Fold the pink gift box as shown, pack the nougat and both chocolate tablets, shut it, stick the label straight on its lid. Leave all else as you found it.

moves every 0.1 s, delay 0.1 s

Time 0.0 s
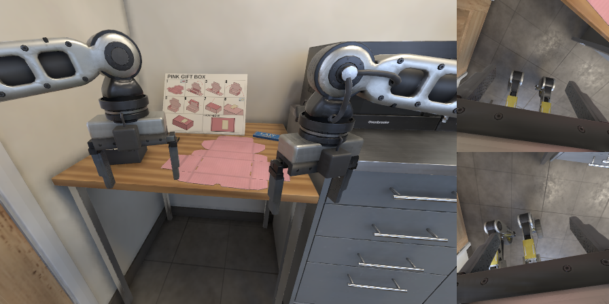C527 R534559313500600500597500524110e603516294 L459555325500600500597500524110e408511275

hold
R500498500 L500498500
R500494500e500494500 L500494500e500494500
R500488500e500488500 L500488500e500488500
R500483500e500483500 L500483500e500483500
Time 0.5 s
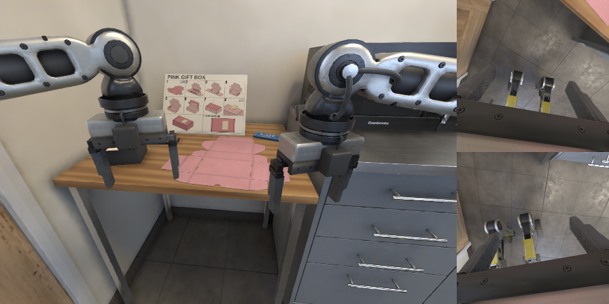C527 R534558313500600500597500524110e603516294 L459554325500600500597500524110e408512275

R500479500e500480500 L500479500e500480500
R500474500e499477500 L500474500e501477500
R500475500e499478500 L500475500e501477500
R500479500e500479500 L500479500e500479500
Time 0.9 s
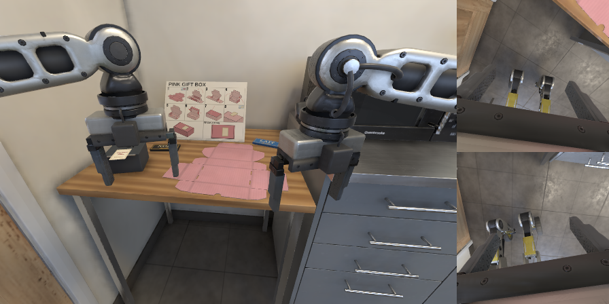C527 R534557313500600500597500524110e602516294 L459553325500600500597500524110e408511275

R500481500e500479500 L500480500e500480500
R500480500e500480500 L500480500e500480500
R500481500e500481500 L500481500e500480500
R500481500e500481500 L500481500e500480500
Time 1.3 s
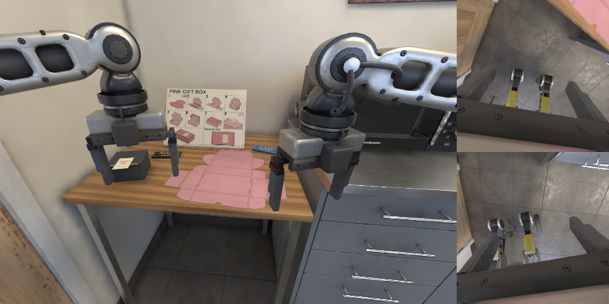C527 R534557313500600500597500524110e602516294 L459553325500600500597500524110e408511275

R500481500e500481500 L500481500e500481500
R500482500e500481500 L500482500e500482500
R500482500e500481500 L500482500e500482500
R500481500e500481500 L500481500e500481500
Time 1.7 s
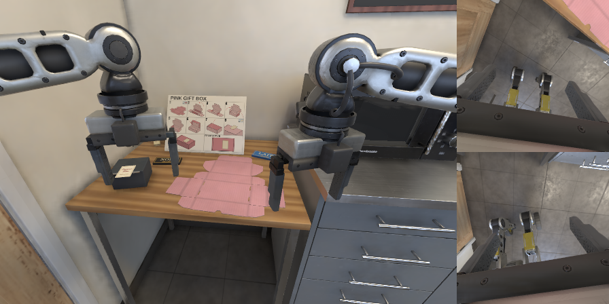C527 R534557313500600500597500524110e602516294 L459553325500600500597500524110e408511275

R500481500e500481500 L500481500e500481500
R500482500e500482500 L500482500e500481500
R500482500e500482500 L500482500e500482500
R500482500e500482500 L500482500e500482500
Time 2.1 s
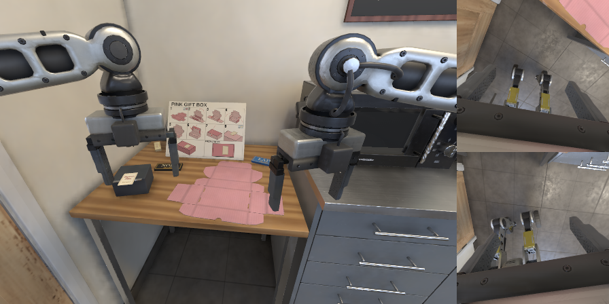C527 R534557313500600500597500524110e602516294 L459553325500600500597500524110e408511274

R500482500e500482500 L500482500e500482500
R500484500e500483500 L500484500e499483500
R500488500e501484500 L500488500e499484501
R500494500e501490500 L500494500e499490501
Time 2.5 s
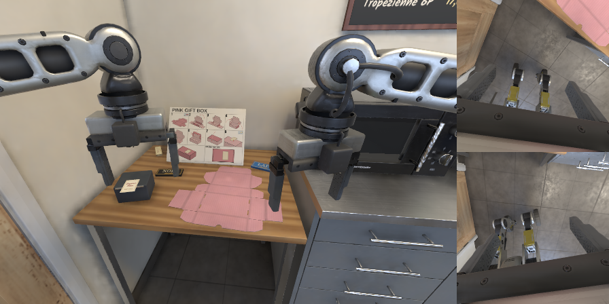C527 R534557313500600500597500524110e602516294 L459553325500600500597500524110e408511275

hold
hold
R500499500
hold
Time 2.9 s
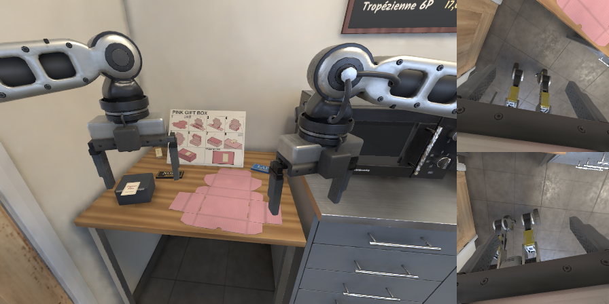C527 R534559313500600500597500524110e603516294 L459555325500600500597500524110e408511275

L500499500
B505500498
B518500493
B532500487
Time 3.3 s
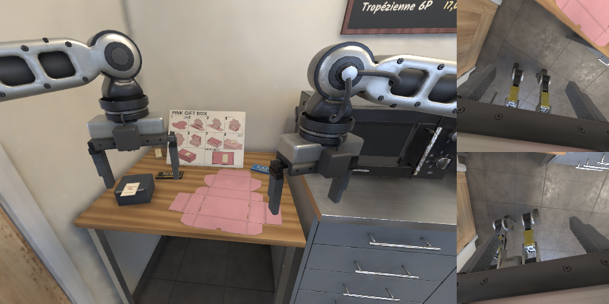C527 R534559313500600500597500524110e603516294 L459554325500600500597500524110e408511274

B538499485
B532499487
B516500493
hold
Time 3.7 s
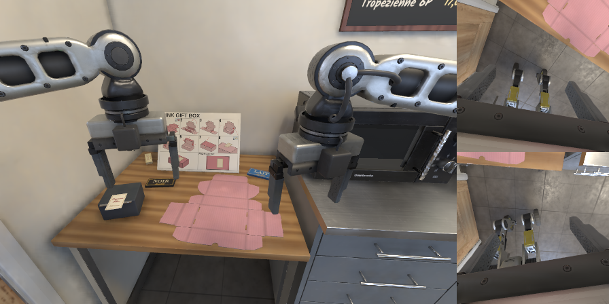C527 R534559313500600500597500524110e603516292 L459555325500600500597500524110e408511272

hold
hold
hold
hold
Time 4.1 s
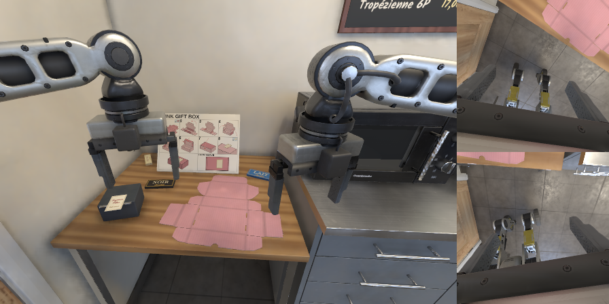C527 R534559313500600500597500524110e603516294 L459555325500600500597500524110e408511275

hold
R494504502495509504495 L507514506506510498481
R487509506490519509490 L514531513514521495461
R481513509485527512500 L520543518520529494500
